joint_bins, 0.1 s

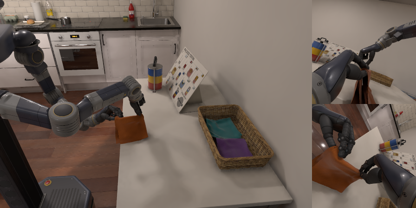R joints 7 81 -82 48 100 -63 -73, 618 40 953, 31 -5 -95, -19 97 -11, 0, tips 17 45 122, 24 55 125, 6 55 125, -10 43 56, -22 41 51. L joints 64 14 -113 81 63 56 -1, 518 24 947, 85 -53 -4, -41 -60 -68, 0, tips 15 -37 125, 24 -49 125, 9 -52 126, -10 -43 56, -22 -42 51. Torso joints 592. Base. Camera 635 -859 1604, 6 83 -55, 100 -7 0

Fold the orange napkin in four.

124 127 126 126 125 130 130 0 128 128 128 128 128 128 128 128 128 128 128 128 128 128 128 131 131 122 126 130 133 133 0 128 128 128 128 128 128 128 128 128 128 128 128 128 128 128 128 128 128 128
